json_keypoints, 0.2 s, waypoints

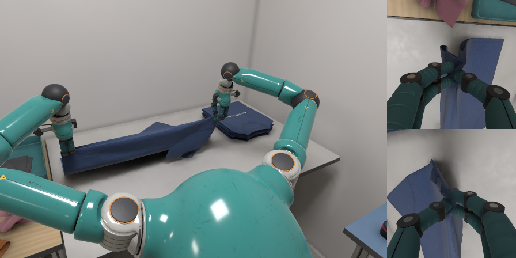R 564 -288 995, 29 2 -96, -95 -6 -29, 0, tips 0 -6 145, 12 6 146, -12 7 146. L 529 324 995, 27 1 -96, 96 7 27, 0, tips 0 10 145, 12 -4 146, -12 -4 146. Base. Camera -372 286 1531, 79 -39 -48, -43 -90 3
{"right": {"points": [529.5, -290.8, 1110.2, 574.0, -287.8, 998.3, 554.9, -289.1, 992.5], "thumb": [0.0, -6.2, 144.6], "index": [11.5, 6.2, 146.3], "middle": [-11.5, 7.2, 146.1]}, "left": {"points": [496.8, 321.9, 1110.6, 539.0, 324.3, 997.8, 519.8, 322.9, 992.4], "thumb": [0.0, 10.2, 144.8], "index": [11.5, -4.1, 146.1], "middle": [-11.5, -3.7, 145.8]}, "base": [0.0, 0.0, 0.000]}

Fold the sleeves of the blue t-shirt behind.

{"right": {"points": [517.2, -292.4, 1094.9, 558.9, -289.3, 982.0, 539.6, -290.6, 976.6], "thumb": [0.0, 22.9, 125.0], "index": [11.5, -17.5, 132.7], "middle": [-11.5, -16.3, 132.8]}, "left": {"points": [483.8, 321.1, 1095.3, 523.2, 323.5, 981.5, 503.9, 322.1, 976.6], "thumb": [0.0, -20.1, 125.2], "index": [11.5, 19.7, 132.0], "middle": [-11.5, 19.5, 132.0]}, "base": [-0.1, 0.0, 0.000]}
